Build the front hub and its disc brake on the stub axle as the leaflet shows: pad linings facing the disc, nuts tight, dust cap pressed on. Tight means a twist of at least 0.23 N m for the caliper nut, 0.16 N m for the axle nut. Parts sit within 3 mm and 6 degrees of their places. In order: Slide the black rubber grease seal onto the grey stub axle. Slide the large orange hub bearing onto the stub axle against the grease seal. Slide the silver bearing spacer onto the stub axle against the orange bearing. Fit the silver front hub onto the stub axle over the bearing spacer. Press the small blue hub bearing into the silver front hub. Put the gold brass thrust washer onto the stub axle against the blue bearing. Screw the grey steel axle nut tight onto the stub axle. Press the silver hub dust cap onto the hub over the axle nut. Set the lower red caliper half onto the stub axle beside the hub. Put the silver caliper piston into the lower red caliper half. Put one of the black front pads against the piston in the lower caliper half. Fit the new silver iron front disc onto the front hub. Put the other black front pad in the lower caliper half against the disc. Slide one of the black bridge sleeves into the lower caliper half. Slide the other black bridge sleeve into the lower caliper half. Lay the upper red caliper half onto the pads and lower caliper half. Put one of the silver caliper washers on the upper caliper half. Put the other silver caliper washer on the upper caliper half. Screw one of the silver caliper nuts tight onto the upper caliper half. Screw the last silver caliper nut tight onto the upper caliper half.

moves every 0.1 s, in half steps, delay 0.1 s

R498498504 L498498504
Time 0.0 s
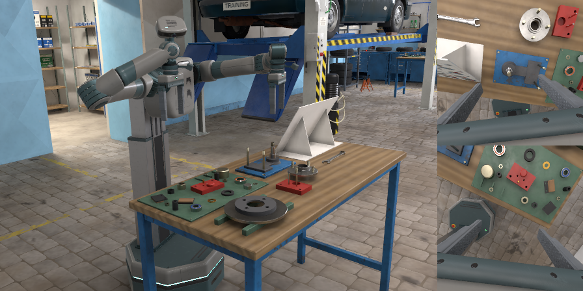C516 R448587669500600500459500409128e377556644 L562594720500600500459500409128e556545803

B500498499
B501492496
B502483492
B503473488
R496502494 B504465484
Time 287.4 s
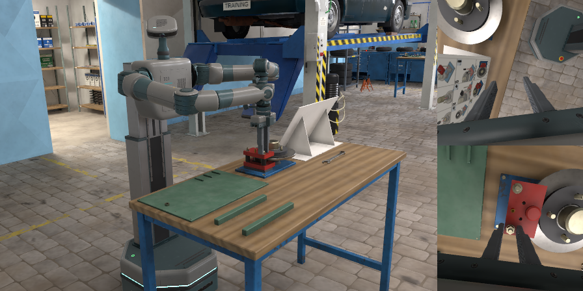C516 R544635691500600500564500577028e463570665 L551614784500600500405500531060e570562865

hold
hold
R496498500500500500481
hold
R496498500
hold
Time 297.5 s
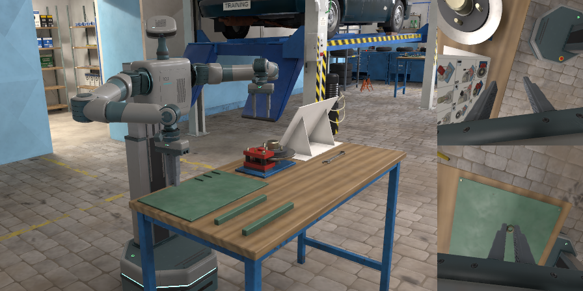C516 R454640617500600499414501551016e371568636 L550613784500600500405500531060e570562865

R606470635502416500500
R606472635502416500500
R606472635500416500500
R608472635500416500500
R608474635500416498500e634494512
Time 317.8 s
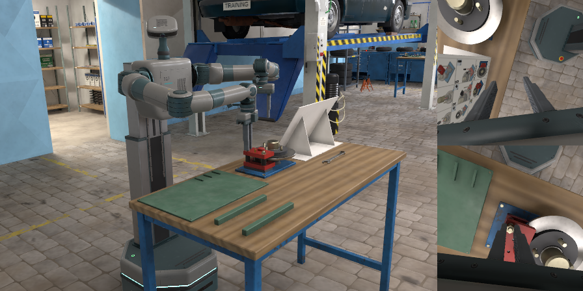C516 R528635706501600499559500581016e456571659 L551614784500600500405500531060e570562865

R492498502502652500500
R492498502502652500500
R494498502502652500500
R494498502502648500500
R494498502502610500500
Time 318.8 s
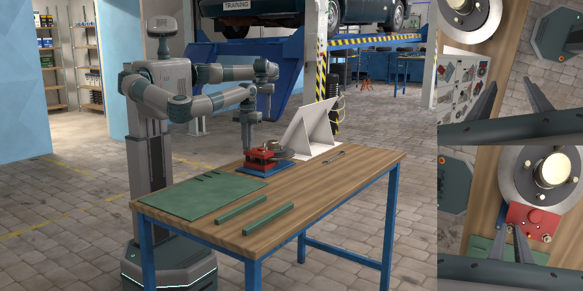C516 R527635706500600500583500444016e456577660 L551614784500600500405500531060e570562865

R496498500
hold
hold
hold
R496498500500500500500
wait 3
R496498502500496500515
R496498502500484500512
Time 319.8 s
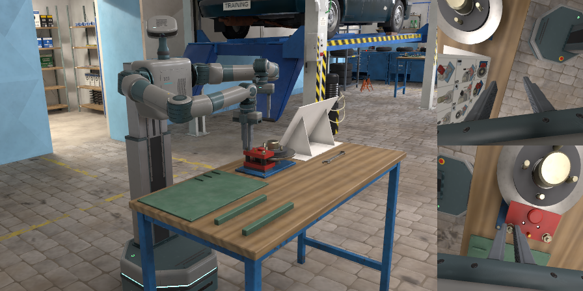C516 R527635706500600500583500444018e456577660 L551614784500600500405500531060e570562865

R496498502500446500500
R498498502500404500500
R498498500500372500500
R496498500500356500500
R496498500500350500500
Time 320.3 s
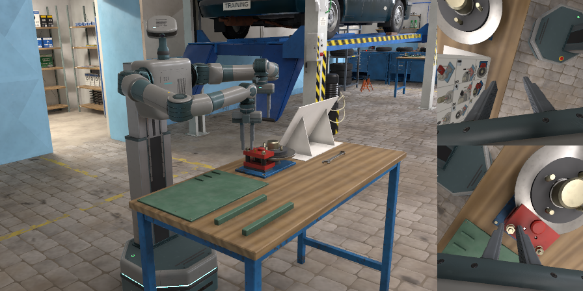C516 R527635706500600500600500490028e456575660 L551614784500600500405500531060e570562865

R496498500500348500500
R498498500500348500500
R498498500500348500500
R498496500500348500500
R498498500500348500500
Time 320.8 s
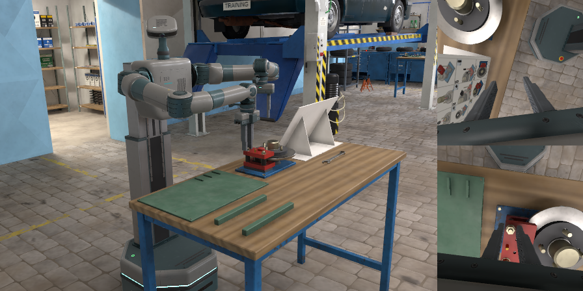C516 R527635706500600499551501586028e456571659 L551614784500600500405500531060e570562865

R496498500500348500500
R496498500502346500500
R496498500502346500500
R498498500502346498500
R498498500500348498500
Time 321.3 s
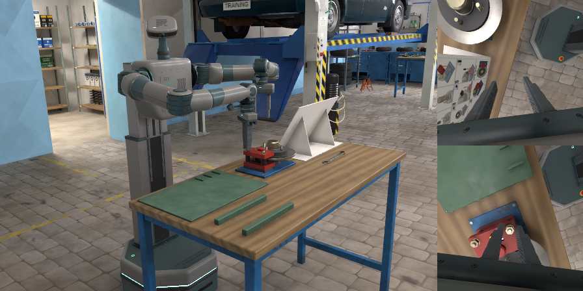C516 R527635706500600500461500592028e456569659 L551614784500600500405500531060e570562865

R498498500500348498500
R496498500500348500500
R496498502500348500500
R498498502500348500500
R498498502500348500500
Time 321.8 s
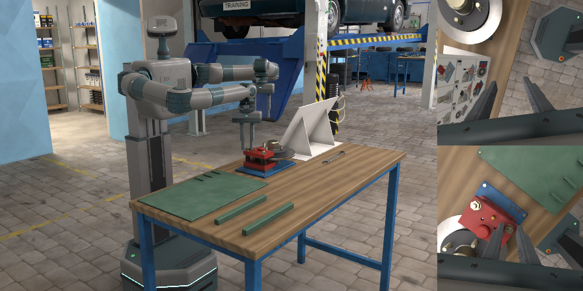C516 R527635706500600500400500503028e456567659 L551614784500600500405500531060e570562865

R498498500500348500500
R496498500500346500500
R496498500500346500500
R496498500500346500500
R498498500500352500500
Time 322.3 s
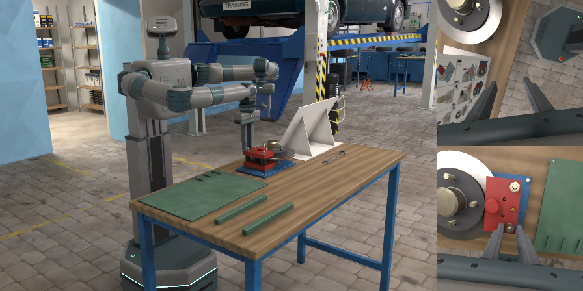C516 R527635706500600500439500421028e456566659 L551614784500600500405500531060e570562865

R498498500500390500500
R498498500500434500500
hold
hold
hold
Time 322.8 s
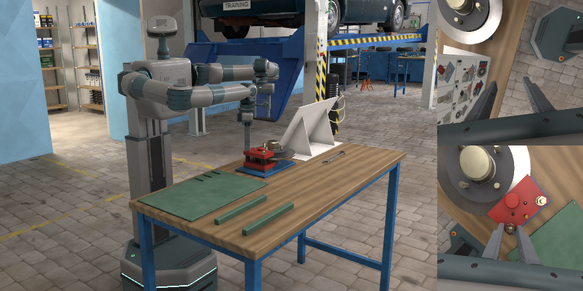C516 R527635706500600500493500400028e457565659 L551614784500600500405500531060e570562865

hold
R496498500500504498481
R496498500500514498500
R496498500500552500500
R496498500500594500500
R496498500500628500500
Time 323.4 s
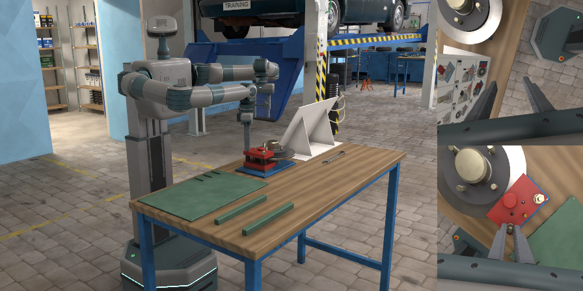C516 R527635706500600500480500402016e456565659 L551614784500600500405500531060e570562865

R496498500500644500500
R496498500500650500500
R496498500500652500500
R496498500500652500500
R496498498500654500500
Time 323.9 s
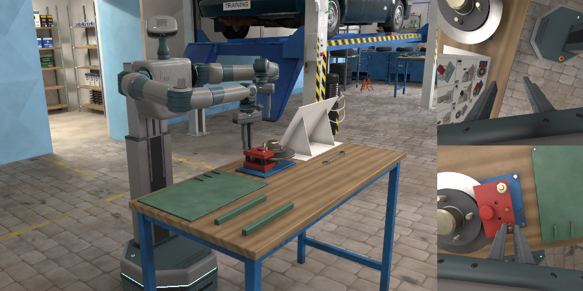C516 R527635707500600500408500461016e456567659 L551614784500600500405500531060e570562865

R496498498500654500500e502506502
R494498498500654500500
R494498498500652500500
R494498498500652500500
R494498498500652500500
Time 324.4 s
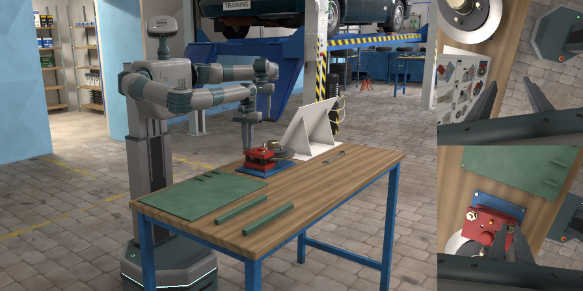C516 R527635707500600500420500560016e456568659 L551614785500600500405500531060e570562865

R492498500500654500500
R492498500500654500500
R492498500500654500500
R492498500500652500500
R492498500500652500500
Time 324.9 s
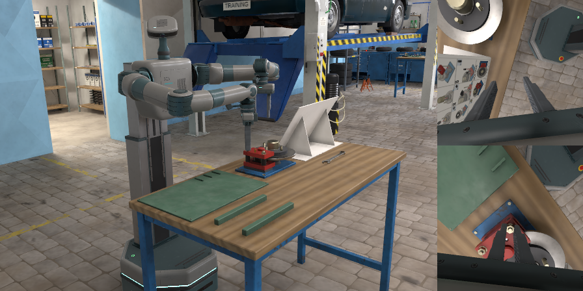C516 R528635706500600500522500598016e456571659 L551614784500600500405500531060e570562865

R492498502500652500500
R492498502502652500500
R492498502502652500500
R492498502502652500500
R492498502502654502500
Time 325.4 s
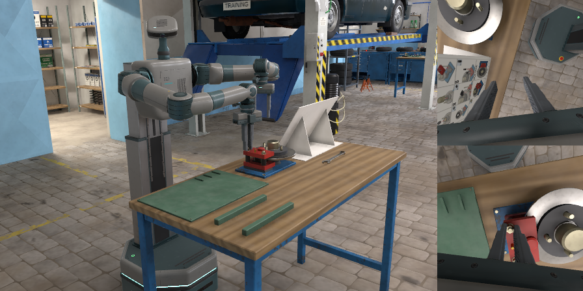C516 R527635706500600499591500541016e456573659 L551614784500600500405500531060e570562865

R494498502502654502500
R494498502502648500500
R494498502502610500500
R494498502502566500500
hold
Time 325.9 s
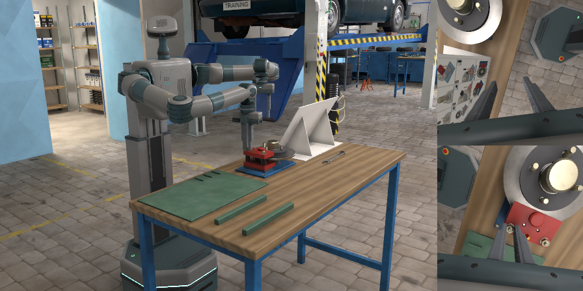C516 R527635706500600500587500450016e456577660 L551614784500600500405500531060e570562865

hold
hold
hold
R496498500500500500500
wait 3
R496498500500500500500
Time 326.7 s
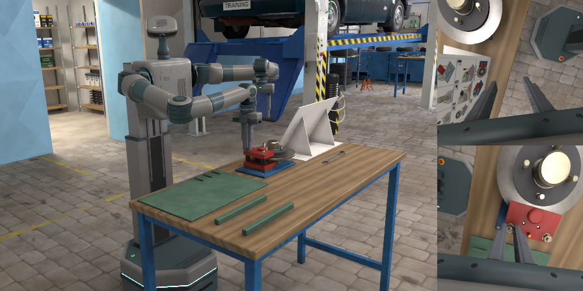C516 R527635706500600500582500443016e456578660 L551614784500600500405500531060e570562865

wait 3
R496498502500496500515
R496498502500484500512
R496498502500446500500
R498498502500404500500
R498498500500372500500
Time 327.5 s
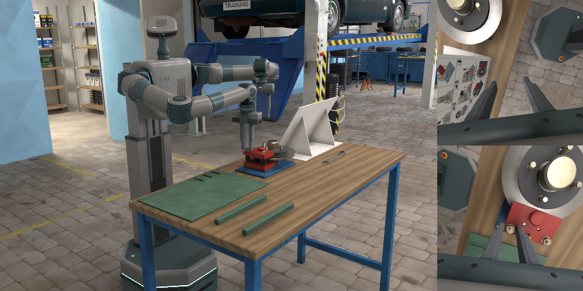C516 R527635706500600500590500455028e456577660 L551614784500600500405500531060e570562865

R498498500500356500500
R496498500500350500500
R496498500500348500500
R496498500500348500500
R498498500500348500500
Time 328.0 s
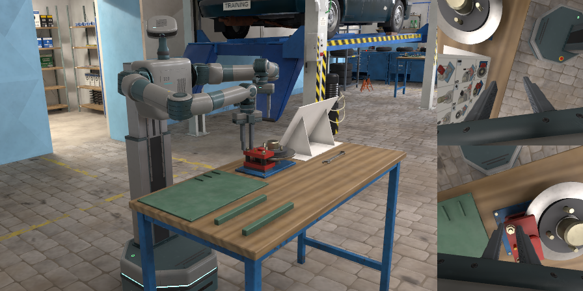C516 R527635706500600500587500549028e456574660 L551614784500600500405500531060e570562865

R498498500500348500500
R498496500500348500500
R498498500502348500500
R496498500502348500500
R496498500502348500500
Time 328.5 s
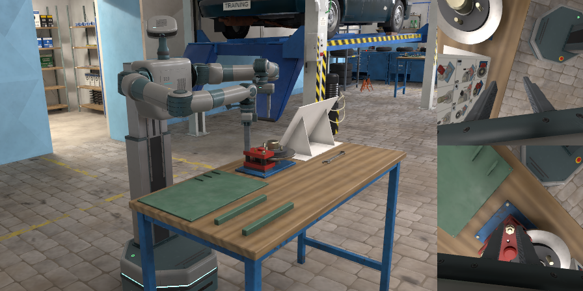C516 R527635706500600500502500600028e456571659 L551614784500600500405500531060e570562865

R496498500500346498500
R498498500500346498500
R498498500500346498500
R498498500500348500500
R496498500500348500500
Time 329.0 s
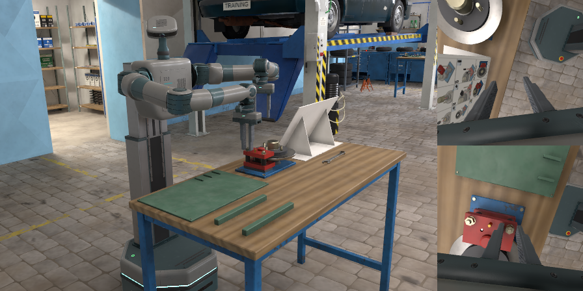C516 R527635706501600500415501552028e456569659 L551614784500600500405500531060e570562865

R496498502500348500500
R496498502500348500500
R498498500500348500500
R498498500500348500500
R498498500500346500500
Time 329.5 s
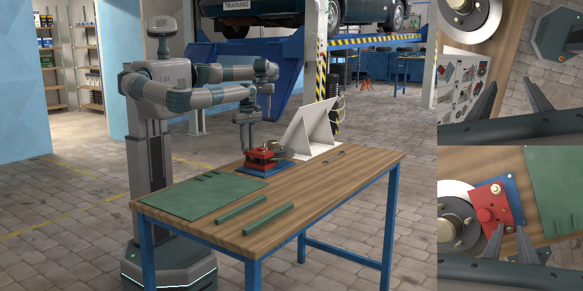C516 R527635706500600500412500453028e456567659 L551614784500600500405500531060e570562865

R498498500500346500500
R496498500500352500500
R496498500500390500500
R496498500500434500500
hold
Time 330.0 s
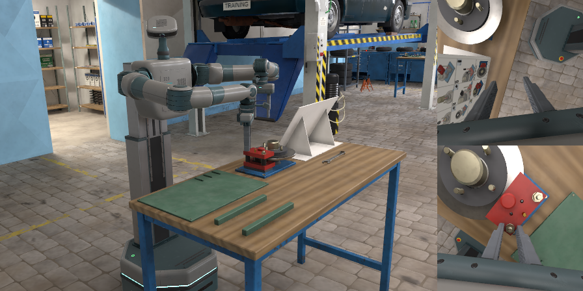C516 R527635706500600500489500401028e456565659 L551614784500600500405500531060e570562865

hold
hold
hold
R498498500500504500481
R498498500500514500500
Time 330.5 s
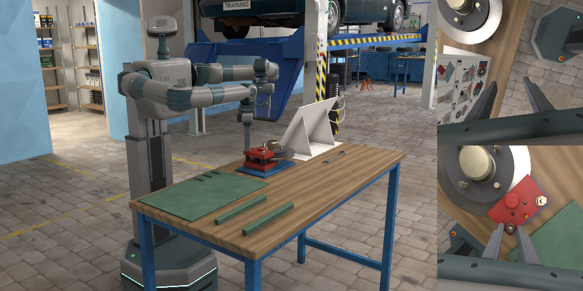C516 R527635706500600500493500400027e456565659 L551614784500600500405500531060e570562865

R498498500500550500500
R498498500500592500500
R498498500500628500500
R498498500500646500500
R496498500500654500500
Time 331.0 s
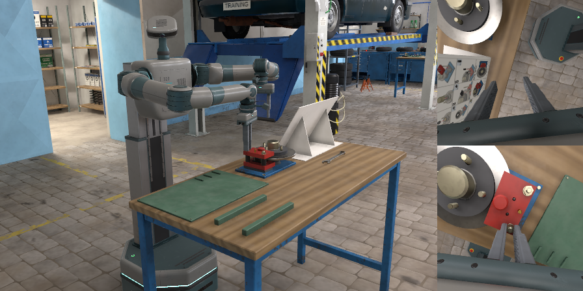C516 R527635707500600500447500415016e456566659 L551614784500600500405500531060e570562865

R496498498500656500500
R496498498500658500500
R496498498500658500500
R496498498500658500500
R494498498500658500500
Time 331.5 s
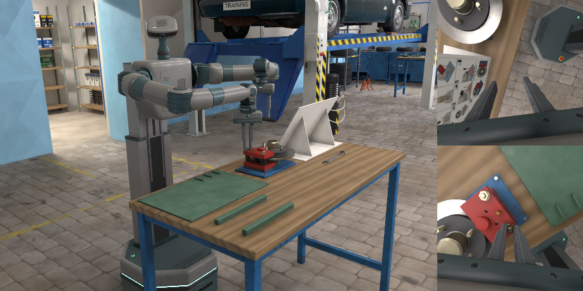C516 R527635707500600501400500505016e456568659 L551614785500600500405500531060e570562865

R494498498500658500500
R494498498500658500500
R492498498500658502500
R492498498500656502500
R492498500500656502500
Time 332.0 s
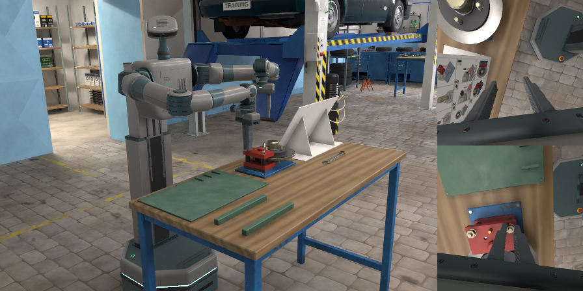C516 R528635707501600500457500590016e456570659 L551614784500600500405500531060e570562865

R492498500500650502500
R492498500500610502500
R492498500500564502500
hold
hold
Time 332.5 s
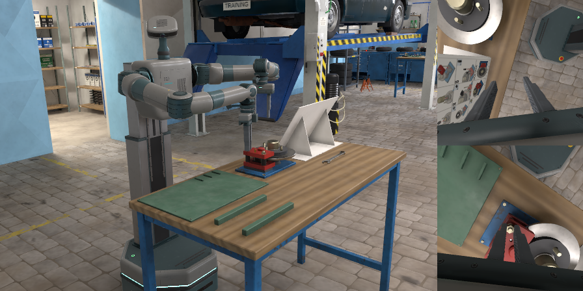C516 R528635706501600500534500594016e456573659 L551614784500600500405500531060e570562865

hold
hold
R492498502500512502500e504494502
R492498502500526502500
R492498502500536502500
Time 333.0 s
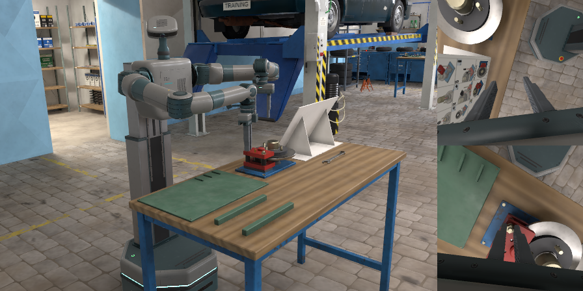C516 R528635706501600500538500592016e456572659 L551614784500600500405500531060e570562865

R492498502500540502500
R492498502500542502500
R492498502500542502500
R492498502500542502500
R492498502502542502500
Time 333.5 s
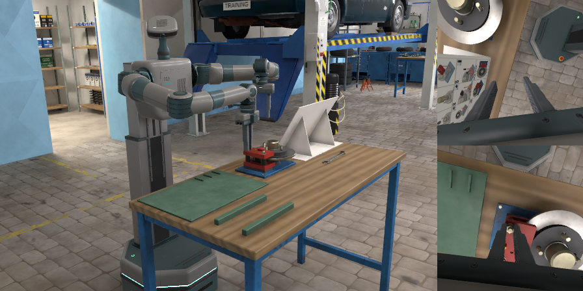C516 R528635706500600499563500578016e456572659 L551614784500600500405500531060e570562865

R492498502502542500500
R492498502502544500500
R492498502502544500500
R492498502500544502500
R492498504500542502500
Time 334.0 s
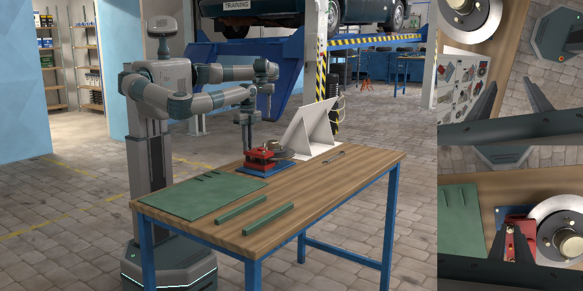C516 R528635706501600500584500554016e456573659 L551614784500600500405500531060e570562865

R492498504500542502500
R492498504500542502500
R492498504502544502500
R492498504502544502500
R494498504502542500500
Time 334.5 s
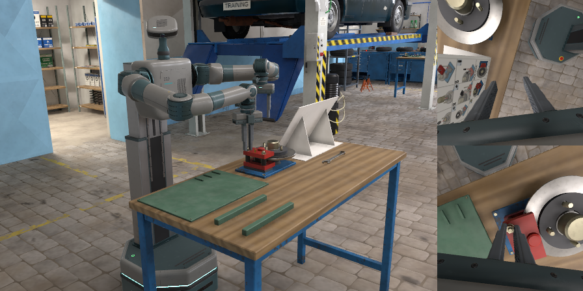C516 R527635706500600499595500530016e456574660 L551614784500600500405500531060e570562865

R494498504502536500500
R494498504500528500500
R496498500500492500500
hold
hold
